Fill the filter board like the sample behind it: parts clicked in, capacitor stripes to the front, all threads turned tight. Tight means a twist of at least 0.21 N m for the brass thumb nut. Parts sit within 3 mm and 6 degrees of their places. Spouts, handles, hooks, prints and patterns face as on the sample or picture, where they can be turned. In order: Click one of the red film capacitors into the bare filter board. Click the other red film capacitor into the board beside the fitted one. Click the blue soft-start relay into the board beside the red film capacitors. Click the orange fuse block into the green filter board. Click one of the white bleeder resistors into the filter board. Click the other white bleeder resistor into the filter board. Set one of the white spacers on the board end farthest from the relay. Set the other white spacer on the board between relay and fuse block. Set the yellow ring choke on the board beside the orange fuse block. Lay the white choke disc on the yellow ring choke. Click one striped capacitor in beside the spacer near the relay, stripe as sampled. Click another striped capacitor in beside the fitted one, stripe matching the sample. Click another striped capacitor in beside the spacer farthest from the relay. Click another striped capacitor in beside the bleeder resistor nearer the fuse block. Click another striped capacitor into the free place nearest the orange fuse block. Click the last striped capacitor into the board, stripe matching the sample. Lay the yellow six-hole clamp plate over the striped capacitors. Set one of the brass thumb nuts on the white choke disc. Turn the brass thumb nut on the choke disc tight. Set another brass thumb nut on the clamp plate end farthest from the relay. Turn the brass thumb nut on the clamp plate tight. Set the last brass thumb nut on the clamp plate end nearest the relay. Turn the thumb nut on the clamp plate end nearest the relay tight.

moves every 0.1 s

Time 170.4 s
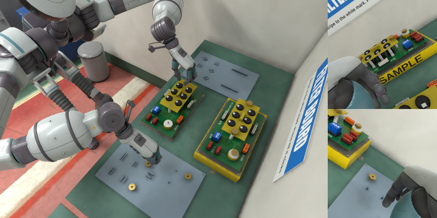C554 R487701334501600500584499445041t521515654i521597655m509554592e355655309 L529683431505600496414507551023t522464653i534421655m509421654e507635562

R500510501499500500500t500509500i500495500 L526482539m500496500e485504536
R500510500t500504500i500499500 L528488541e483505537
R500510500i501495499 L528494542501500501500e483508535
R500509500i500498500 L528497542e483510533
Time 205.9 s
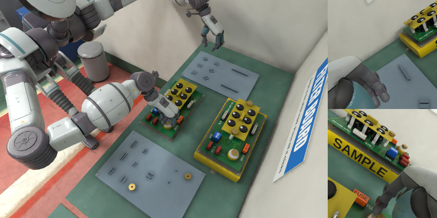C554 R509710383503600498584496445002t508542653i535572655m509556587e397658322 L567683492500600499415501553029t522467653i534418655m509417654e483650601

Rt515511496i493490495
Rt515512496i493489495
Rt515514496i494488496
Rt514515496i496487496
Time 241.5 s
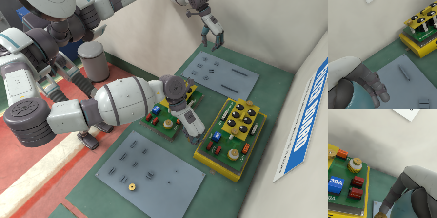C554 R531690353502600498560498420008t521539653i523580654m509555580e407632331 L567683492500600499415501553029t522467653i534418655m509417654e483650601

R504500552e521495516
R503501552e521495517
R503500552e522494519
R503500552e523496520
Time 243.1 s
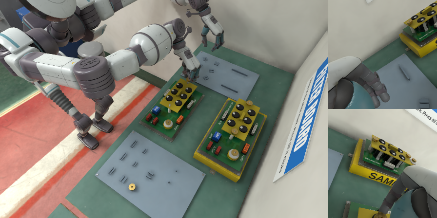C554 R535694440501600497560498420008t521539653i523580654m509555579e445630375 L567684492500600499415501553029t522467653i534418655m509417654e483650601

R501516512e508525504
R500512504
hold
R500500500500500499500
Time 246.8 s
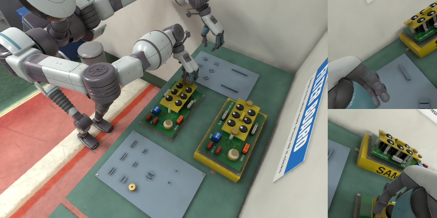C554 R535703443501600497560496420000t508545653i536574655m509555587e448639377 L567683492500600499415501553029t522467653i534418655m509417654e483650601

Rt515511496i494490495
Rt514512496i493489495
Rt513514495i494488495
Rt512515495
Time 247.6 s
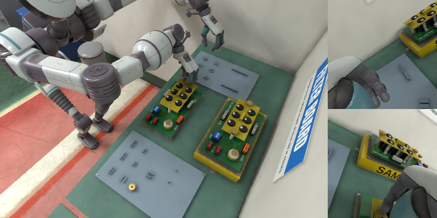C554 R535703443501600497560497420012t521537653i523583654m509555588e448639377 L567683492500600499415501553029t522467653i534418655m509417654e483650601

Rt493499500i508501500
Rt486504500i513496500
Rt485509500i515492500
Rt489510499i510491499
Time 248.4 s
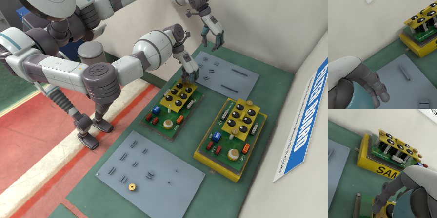C554 R535703443501600497560497420000t505547652i539572654m509555588e448639377 L567683492500600499415501553029t522467653i534418655m509417654e483650601

Ri494491497
Rt514508498i494491496
Rt515509497i494490496
Rt515510496i493490495
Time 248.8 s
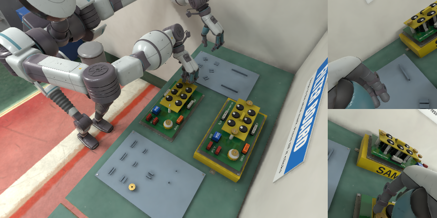C554 R535703443501600497560497420001t508544653i535575655m509555588e448639377 L567683492500600499415501553029t522467653i534418655m509417654e483650601

Rt515511496i493489495
Rt515513495i494488495
Ri495487496
Rt512516495
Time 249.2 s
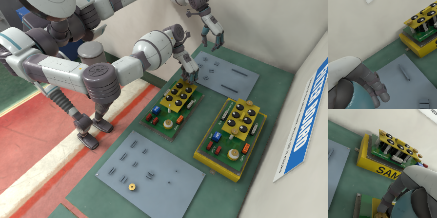C554 R535703443501600497560496420007t516540653i528579655m509555588e448639377 L567683492500600499415501553029t522467653i534418655m509417654e483650601

Rt504499500i497501500
Rt502496500i499504500
Rt500496500
Rt495498500i505502500
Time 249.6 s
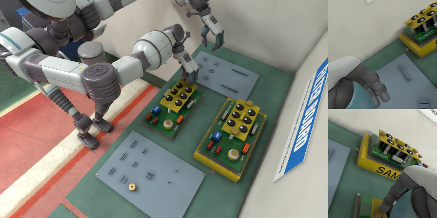C554 R535703443501600497560496420013t521536653i524583655m509555588e448639377 L567683492500600499415501553029t522467653i534418655m509417654e483650601

Rt488502500i511498500
Rt484507500i515494500
Rt486509499i513491499
Rt495510500i505491499
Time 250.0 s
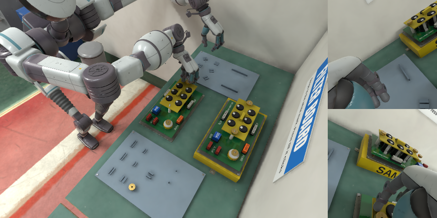C554 R535703443501600497560497420006t505541653i539578655m509555588e448639377 L567683492500600499415501553029t522467653i534418655m509417654e483650601

Rt505512499i497489498
Rt512514498i493486496
Rt514509499i494490497
Ri494490497
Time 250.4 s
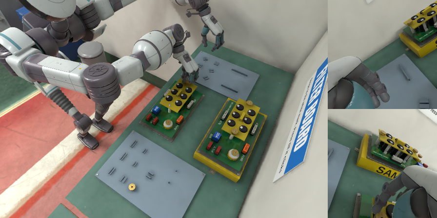C554 R535703443501600497560497420000t506546653i538573654m509555588e448639377 L567683492500600499415501553029t522467653i534418655m509417654e483650601

Rt513508499i494491497
Rt513509498i494490496
Rt514510497i493490495
Rt515511496i493489495
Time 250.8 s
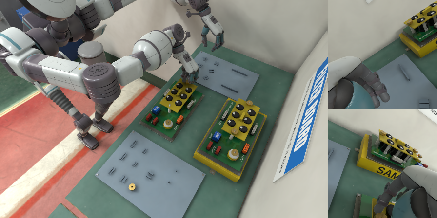C554 R535703443501600497560496420003t509543653i534576655m509555588e448639377 L567683492500600499415501553029t522467653i534418655m509417654e483650601

Rt515513495i494488495
Rt514514495i495487495
hold
Rt504500500i496500500
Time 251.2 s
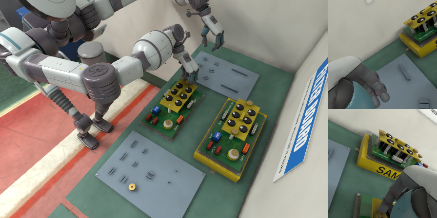C554 R535703443501600497560496420008t519539653i525580654m509555588e448639377 L567683492500600499415501553029t522467653i534418655m509417654e483650601

Rt502498500i499503500
R500500500t501496500i500504500
Rt498497499i503503499
Rt491500500i508500500
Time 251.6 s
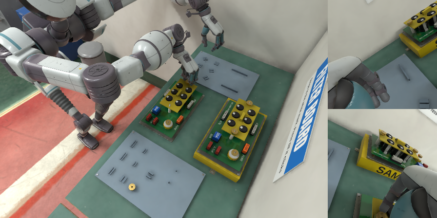C554 R535703443501600497560497420013t521536653i524584655m509555588e448639377 L567683492500600499415501553029t522467653i534418655m509417654e483650601

Rt485505500i513495500
Rt484509500i514491500
Rt491510500i509491500
Rt502511499i501490498
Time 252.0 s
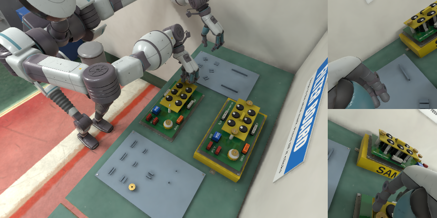C554 R535703443501600497560497420003t503542653i540576655m509555588e448639377 L567683492500600499415501553029t522467653i534418655m509417654e483650601

Rt510514499i494487497
Rt512514498i492486496
Rt513508499i494490497
Rt514508499i495491497
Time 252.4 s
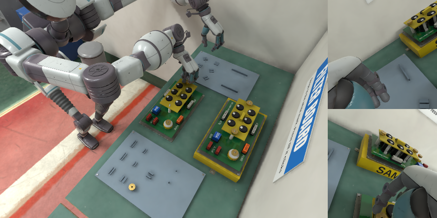C554 R535703444501600497560496420000t506546653i537573655m509555588e448639377 L567683492500600499415501553029t522467653i534418655m509417654e483650601

Rt514508498i494491496
Rt515510497
Rt515511496i494490495
Rt515512496i494489495
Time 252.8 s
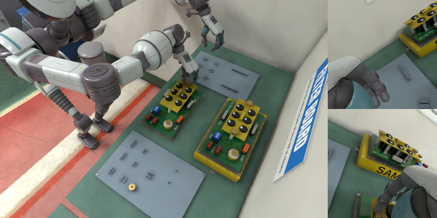C554 R535703443501600497560496420004t510542653i533577655m509555588e448639377 L567683492500600499415501553029t522467653i534418655m509417654e483650601

Rt515514495i494488495
Rt514515495i495486495
Ri497485496
Rt503499500i498501500
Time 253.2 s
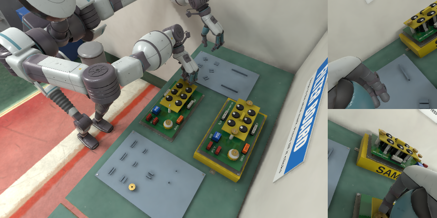C554 R535703443501600497560496420009t522539653i524580654m509555588e448639376 L567683492500600499415501553029t522467653i534418655m509417654e483650601

Rt500496500i500504500
Rt498496500i501504500
Rt493499500i506502500
Rt486503500i512497500
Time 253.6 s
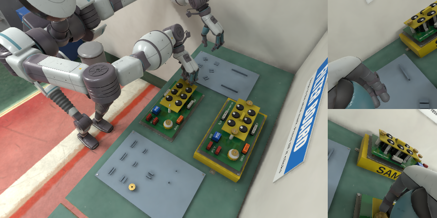C554 R535703444501600497560497420014t519535653i525584655m509555588e448639377 L567683492500600499415501553029t522467653i534418655m509417654e483650601

Rt484508500i515493500
Rt488510499i511491499
Rt497510499i503491499
Rt506512499i496488498
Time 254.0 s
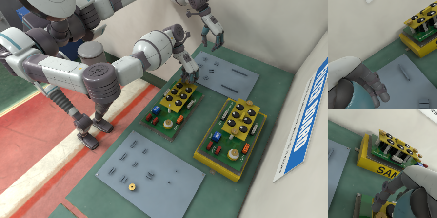C554 R535703443501600497560497420000t503545653i540575654m509555588e448639377 L567683492500600499415501553029t522467653i534418655m509417654e483650601

Rt511513498i493486496
Rt513509499i494490497
Rt513508499i495491497
Rt513508499
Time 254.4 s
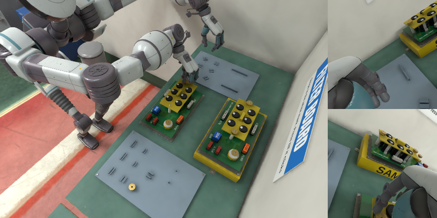C554 R535703443501600497560496420000t506546653i537573655m509555588e448639377 L567683492500600499415501553029t522467653i534418655m509417654e483650601

Rt514510498i495491496
Rt514510496i494490495
Rt515511496i493490495
Rt514512495i493488495
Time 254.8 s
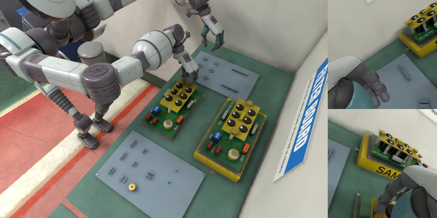C554 R535703443501600497560496420004t513541653i532577655m509555588e448639377 L567683492500600499415501553029t522467653i534418655m509417654e483650601

Rt513514495i494487495
Rt511515495
Rt503500500i497501500
Rt501497500i499504500
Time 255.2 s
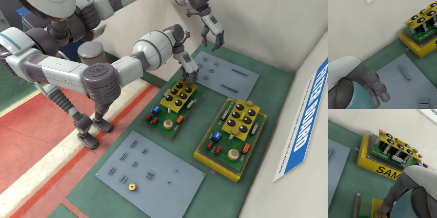C554 R535703443501600497560497420009t520538653i523580654m509555588e448639377 L567683492500600499415501553029t522467653i534418655m509417654e483650601

Rt501496500i500505500
Rt497498500i504503500
Rt490501500i510499500
Rt485506500i515494500
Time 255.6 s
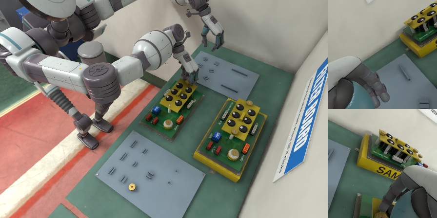C554 R535703444501600497560497420014t516535653i528584655m509555588e448639377 L567683492500600499415501553029t522467653i534418655m509417654e483650601

Rt486509500i514491500
Rt493510499i507491499
Rt503512499i499489498
Rt510514498i493487496
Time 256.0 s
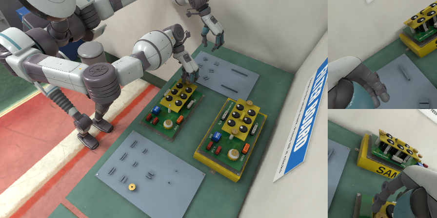C554 R535703443501600497560497420000t504546653i540573654m509555588e448639377 L567683492500600499415501553029t522467653i534418655m509417654e483650601

Rt512513498i493487496
Rt513508499i494491497
Rt513508499
Rt514508498i494491496
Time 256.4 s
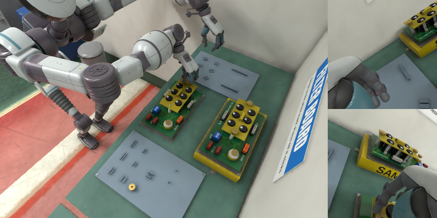C554 R535703443501600497560496420000t507545653i537573654m509555588e448639377 L567683492500600499415501553029t522467653i534418655m509417654e483650601

Rt514510497i493491496
Rt515511496i493490495
Rt515512496i493489496
Rt515514495
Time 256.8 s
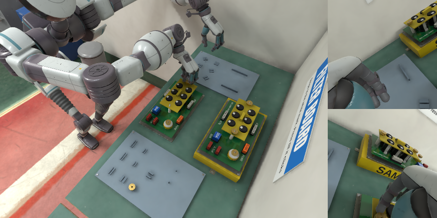C554 R535703443501600497560496420006t513540653i529578654m509555588e448639377 L567683492500600499415501553029t522467653i534418655m509417654e483650601

Ri496486496
Rt510516495i498486496
Rt503498500i498502500
Rt501496500i500505500
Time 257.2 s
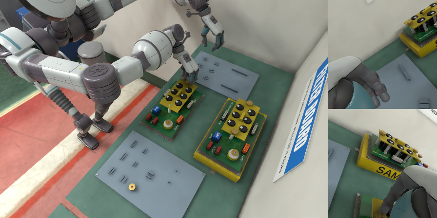C554 R535703443501600497560496420009t521538653i523581655m509555588e448639377 L567683492500600499415501553029t522467653i534418655m509417654e483650601

Rt498496499i502504499
Rt492499499i507501499
Rt486504500i513496500
Rt484509500i515492500
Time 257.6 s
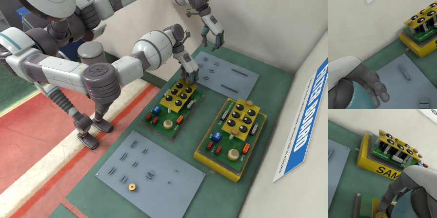C554 R535703443501600497560497420013t513536653i531583654m509555588e448639377 L567683492500600499415501553029t522467653i534418655m509417654e483650601

Rt489510500i510491500
Rt499511500i502490499
Rt508513499i495488497
Rt512514498i493486496
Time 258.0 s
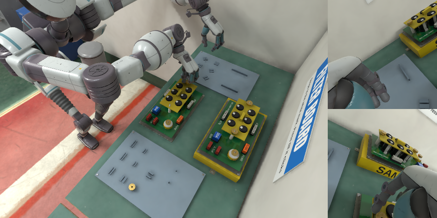C554 R535703443501600497560497420000t505546653i540573654m509555588e448639377 L567683492500600499415501553029t522467653i534418655m509417654e483650601

Rt514509499i494490497
Ri494491497
Rt514508498i494491496
R500501500t514509498i493490496
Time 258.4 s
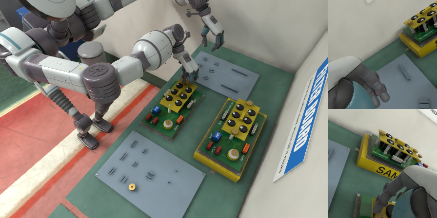C554 R535703443501600497560496420000t507544653i536574655m509555588e448639377 L567683492500600499415501553029t522467653i534418655m509417654e483650601

Rt515510496i493490495
Rt515512496i493489495
Rt515513495i494488495
Rt514515495
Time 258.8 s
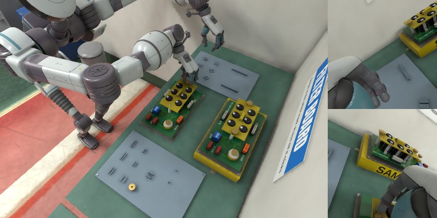C554 R535703443501600497560496420007t513540653i529579655m509555588e448639377 L567683492500600499415501553029t522467653i534418655m509417654e483650601

Rt512516495i498486496
Rt504500500i498501500
Rt501497500i499504500
Rt500496500i501504500
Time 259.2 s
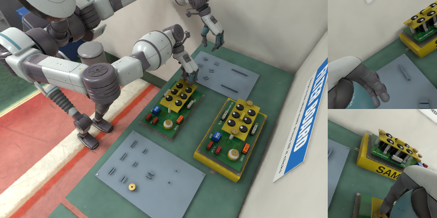C554 R535703443501600497560496420010t521538653i523582655m509555588e448639376 L567683492500600499415501553029t522467653i534418655m509417654e483650601

Rt495498500i505502500
Rt488502500i511498500
Rt484507500i515493500
Rt486509499i513491499
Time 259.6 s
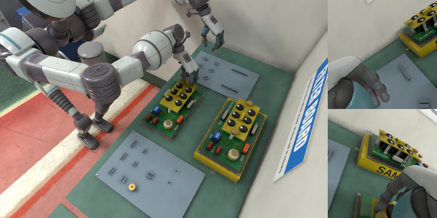C554 R535703443501600497560497420013t512536653i532583655m509555588e448639377 L567683492500600499415501553029t522467653i534418655m509417654e483650601

Rt495510499i505491499
Rt505512499i497489498
Rt512514499i493486497
Rt514509500i494490498
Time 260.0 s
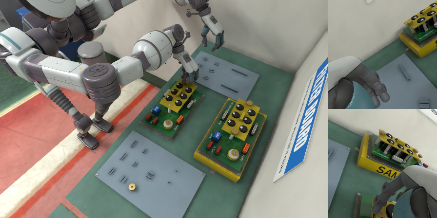C554 R535703443501600497560497420000t505547653i538572654m509555588e448639377 L567683492500600499415501553029t522467653i534418655m509417654e483650601

Rt513508499i495491497
Rt513509498i495491496
Rt513510497i494490495
Rt513511496i493490495
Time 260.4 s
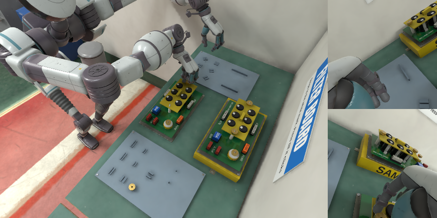C554 R535703443501600497560496420001t510544653i535575655m509555588e448639376 L567683492500600499415501553029t522467653i534418655m509417654e483650601

Rt513511496i493489495
Rt514513496i494488496
Rt513514495i495487495
hold
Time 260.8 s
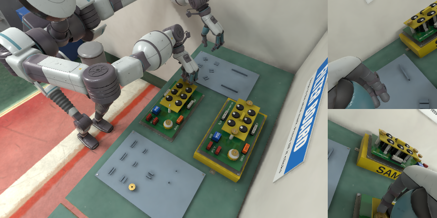C554 R535703443501600497560497420007t517540653i527579655m509555588e448639377 L567683492500600499415501553029t522467653i534418655m509417654e483650601

Rt504500499i497501500
Rt502497499i499503500
Rt501496500i499505500
Rt498497500i503503500
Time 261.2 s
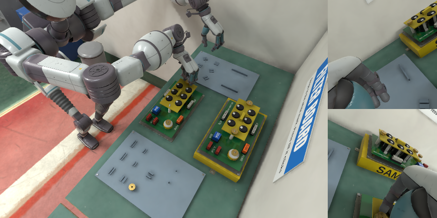C554 R535703443501600497560497420012t521536652i524583654m509555588e448639377 L567683492500600499415501553029t522467653i534418655m509417654e483650601

Rt491500500i509500500
Rt485505500i514495500
Rt484509500i514492500
Rt491510500i508491500
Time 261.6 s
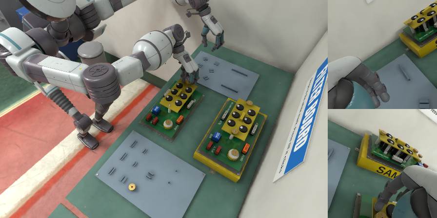C554 R535703443501600497560497420008t506539653i538580655m509555588e448639377 L567683492500600499415501553029t522467653i534418655m509417654e483650601

Rt501511499i500490498
Rt510513499i494487497
Rt512513498i493486496
Rt513508499i495491497
